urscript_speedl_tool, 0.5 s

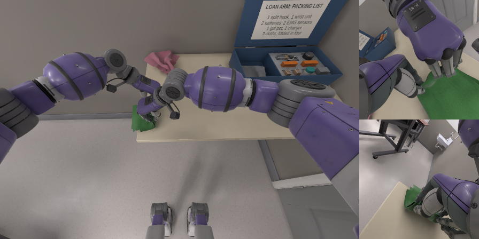R -114 478 278, 0 100 7, -100 0 1, 1, tips 14 35 124, 20 53 126, 4 49 126, -13 47 122. L -114 482 362, -1 100 0, -100 -1 1, 0, tips 14 -34 125, 19 -49 125, 4 -49 124, -13 -47 121. Base. Head 0 60. Camera 1288, 0 87 50, 100 0 0

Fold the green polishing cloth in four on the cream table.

speedl(in_tool([-0.002, -0.137, 0.002, 0.00, 0.00, 0.00]), a=5) # right
rq_move(255) # right
set_thumb([0.000, 0.000, 0.000]) # right
set_index([0.000, 0.000, 0.000]) # right
set_middle([0.000, 0.000, 0.000]) # right
set_ring([0.000, 0.000, 0.000]) # right
speedl(in_tool([-0.001, -0.137, 0.003, 0.00, 0.00, 0.00]), a=5) # left
rq_move(255) # left
set_thumb([0.000, 0.000, 0.000]) # left
set_index([0.000, 0.000, 0.000]) # left
set_middle([0.000, 0.000, 0.000]) # left
set_ring([0.000, 0.000, 0.000]) # left
set_base([0.000, 0.000, 0.000])
set_head([0.00, 0.00])
